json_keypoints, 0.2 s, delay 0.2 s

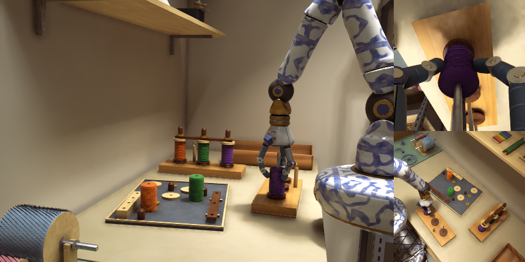R 338 -85 892, -1 0 -100, 71 -70 0, 42, tips 0 -30 146, 25 14 146, -24 14 146. Base. Camera 258 1121 1189, 27 -95 -14, -96 -27 2
{"arm": {"points": [339.5, -84.6, 1011.9, 316.5, -63.2, 892.0, 360.4, -106.6, 891.7], "thumb": [0.0, -29.9, 146.0], "index": [24.9, 14.2, 146.1], "middle": [-24.4, 13.8, 146.4]}, "base": [0.0, 0.0, 0.000]}

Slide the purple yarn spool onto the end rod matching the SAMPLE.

{"arm": {"points": [339.6, -84.6, 1011.6, 311.0, -57.7, 891.8, 366.1, -112.2, 891.5], "thumb": [0.0, -38.0, 146.1], "index": [32.5, 18.2, 146.3], "middle": [-32.5, 18.9, 146.5]}, "base": [0.2, 0.0, 0.000]}
